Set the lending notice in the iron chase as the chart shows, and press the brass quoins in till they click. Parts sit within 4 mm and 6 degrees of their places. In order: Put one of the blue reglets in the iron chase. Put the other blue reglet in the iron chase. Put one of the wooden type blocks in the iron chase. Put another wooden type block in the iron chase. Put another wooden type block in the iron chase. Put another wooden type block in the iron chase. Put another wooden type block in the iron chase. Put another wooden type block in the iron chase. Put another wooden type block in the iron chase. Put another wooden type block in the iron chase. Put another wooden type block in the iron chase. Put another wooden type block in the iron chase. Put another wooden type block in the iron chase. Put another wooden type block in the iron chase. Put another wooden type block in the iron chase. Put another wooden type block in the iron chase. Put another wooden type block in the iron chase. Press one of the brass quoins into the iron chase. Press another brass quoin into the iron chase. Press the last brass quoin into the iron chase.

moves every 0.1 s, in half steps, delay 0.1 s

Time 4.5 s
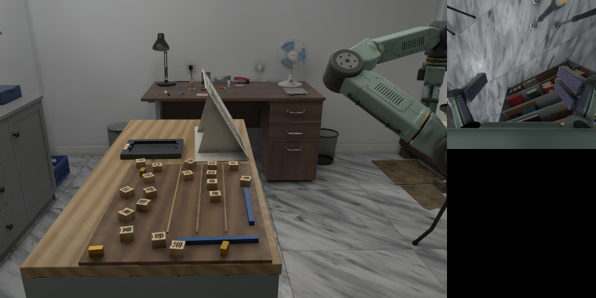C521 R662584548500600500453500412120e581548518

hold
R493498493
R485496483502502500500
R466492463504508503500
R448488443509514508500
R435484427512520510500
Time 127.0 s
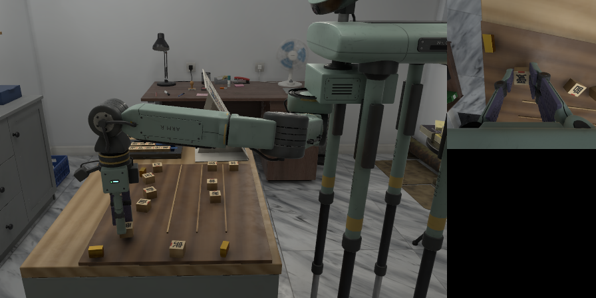C521 R439617437500600500485500599029e529567439

R501470518500522500500
hold
hold
R500498500500500500500
R499498504500504500500
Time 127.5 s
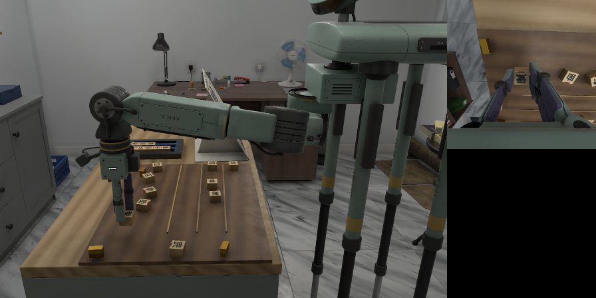C521 R439614440500600500495500600029e529565439

R499494524500516500500
R501490547500530500500
R501490561500538500500
R500494565502540498500e489508502
R498498563502540498500
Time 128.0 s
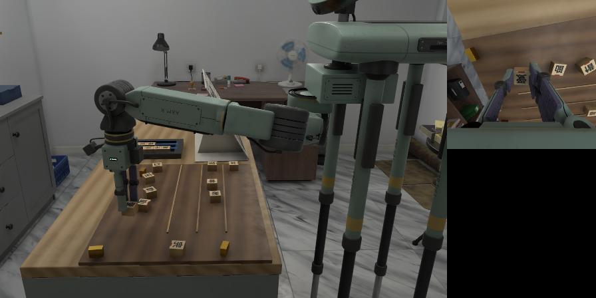C521 R439612451500600500520500598029e528565440

R498500563502540498500
R500500565502540498500
R500500563502538498500
R500500563502540500500
R500500563502538500500
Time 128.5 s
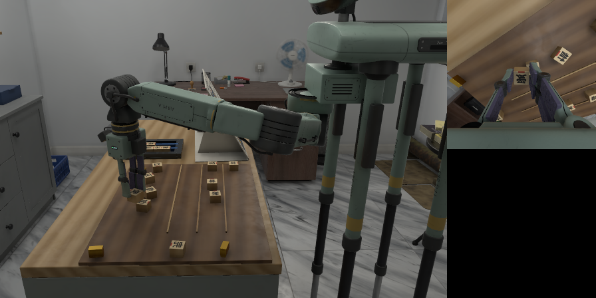C521 R439612468501600501553498584029e524566441

R500500563502538498500
R500500563502540498500
R498500563502540498500
R500500563502538498500
R500500565500540498500
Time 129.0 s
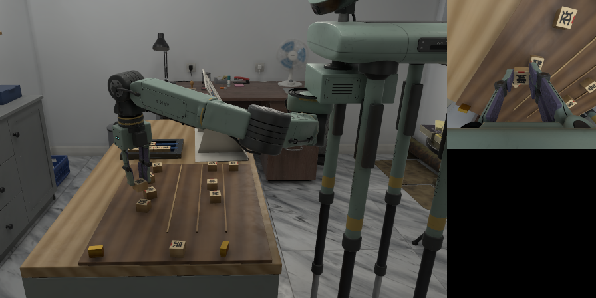C521 R439612484503600502579496561029e517567444

R500500563500540500500
R500500563502540500500
R499500561502538498500
R500500563500540498500
R500500565500540498500
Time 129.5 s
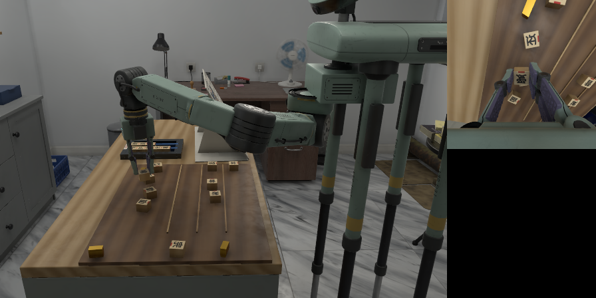C521 R439612500504600501596496529029e509568449

R500500563500538498500e472480527
R500500563500538498500e474472530
R500498563500540500500e470484531
R500500565502540500500e466500530
R498500563502538498500e465502532
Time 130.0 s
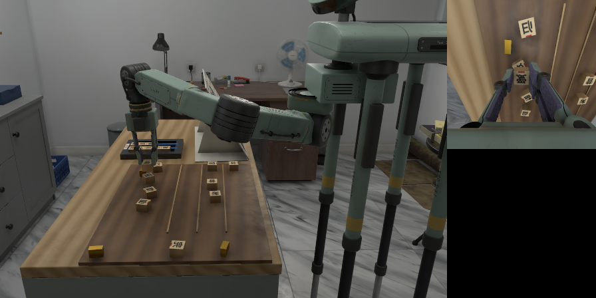C521 R439612517505600500600495494029e502564457

R500500563500540498500
R501500561500540500500
R500500563500540500500
R499500561500538498500
R499500561500538498500
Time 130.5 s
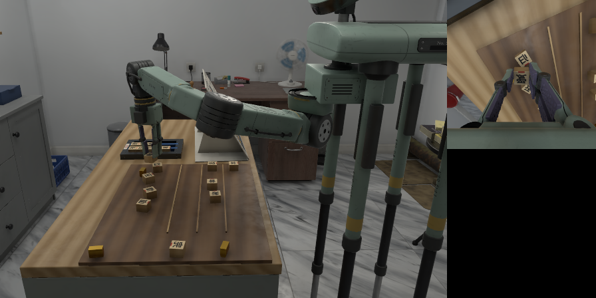C521 R439612533506600498591493459029e492565466

R500500563500538500500
R500500563498538500500
R500500563498540500500
R499500561500540500500
R500500563500540500500
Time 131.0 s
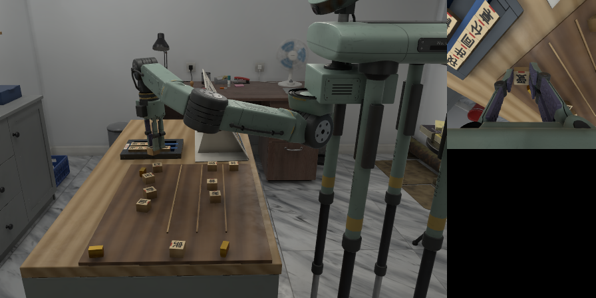C521 R439612550506600494571492430029e484565478

R500500563500538500500
R500500563500538500490
R500500563500540500500e479488555
R498500563498538500500e488474555
R500500565498540500500e487480557
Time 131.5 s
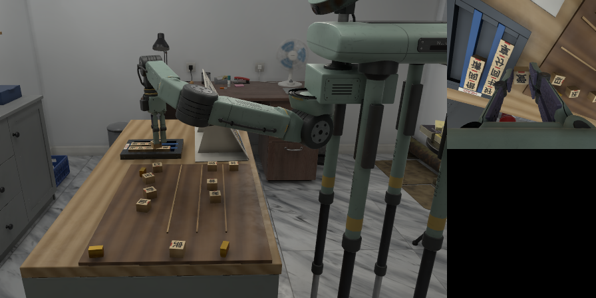C521 R439612566504600492542491410029e479563492

R500500563500540500500
R498504563500540500500
R498508563500538500500
R499512557500536502500
R500516543500524502500
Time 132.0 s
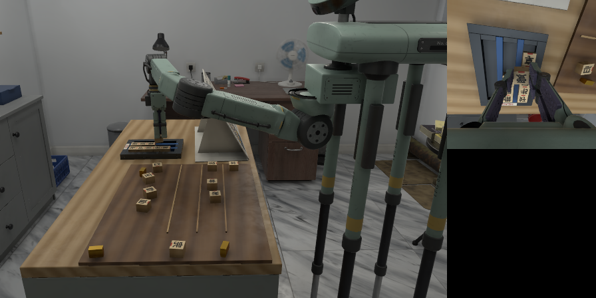C521 R439613582501599490509490401029e475564507

R499520524500510500500
R500514510
hold
hold
hold
R500500500
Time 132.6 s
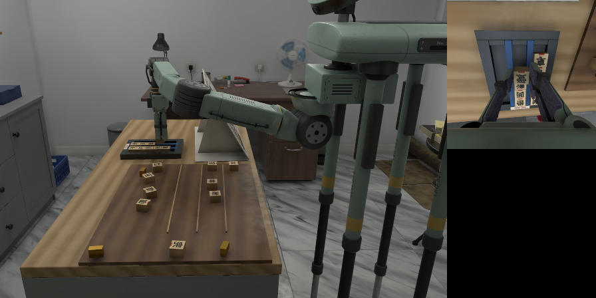C521 R439616585501599490504490401029e474565509

hold
R500502500
R500510500
R500520500
R499520504
R499514506
R499512504506500501500
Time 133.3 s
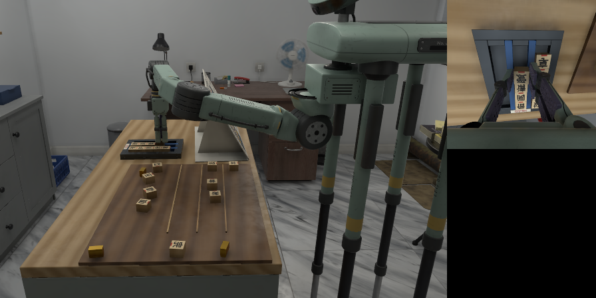C521 R439619586501599490504490401029e474567510

R499512496514500501500
R497514495516500501500
R495512495514500501510
R496508497508500500504
R498504498
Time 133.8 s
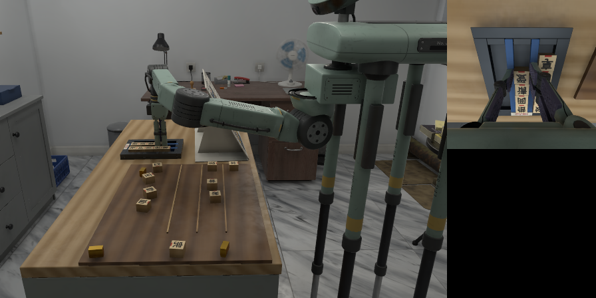C521 R438622585500600500505500400033e474571502

hold
hold
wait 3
R500486500
R501472494
R502462468500496500500
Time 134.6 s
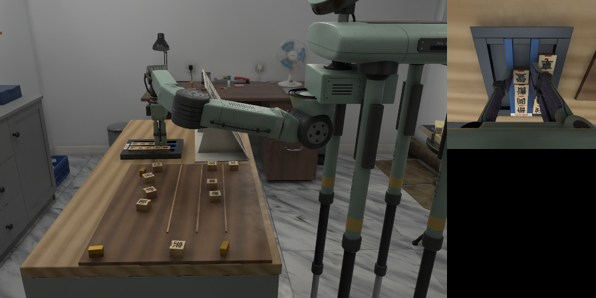C521 R438621585500600500505500400033e474569502

R504462436500490500509
R505474409500486500500
R505488397498484500500
R504498391498484500500
R506500391500484500500
